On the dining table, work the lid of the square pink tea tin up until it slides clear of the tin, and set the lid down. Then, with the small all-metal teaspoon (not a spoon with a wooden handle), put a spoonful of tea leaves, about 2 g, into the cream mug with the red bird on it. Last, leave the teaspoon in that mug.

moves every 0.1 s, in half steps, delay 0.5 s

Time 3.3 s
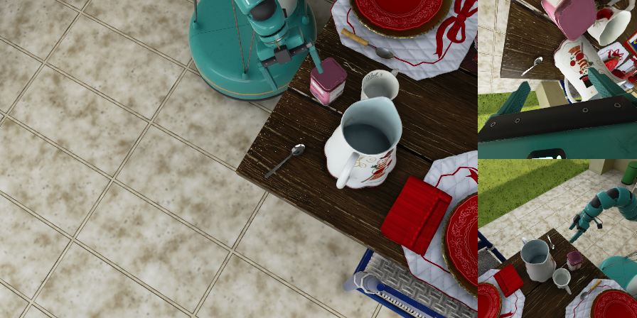C572 R503819394537581454592473527110e462797468

R524534577469472510500e539544614
R525552548470480501500
R528570511470490492500
R528582484471496485500
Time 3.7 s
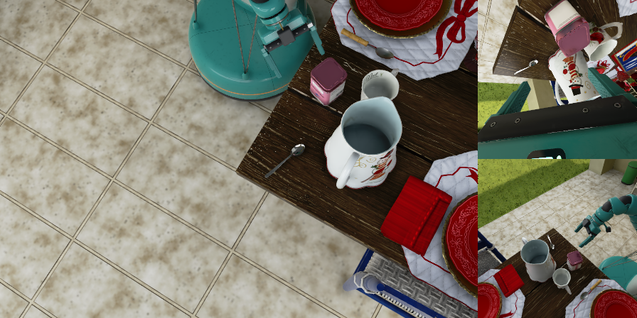C572 R506821408541576449587484546110e475802490

R522568481477500484500e469630504
Re479592492
R505508502
R503504501
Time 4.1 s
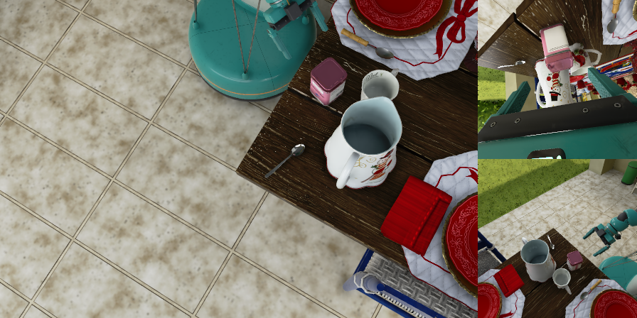C572 R510827421548567443578497562110e479810507

hold
R503504496
R513520485497500499500
R524538471494500496500
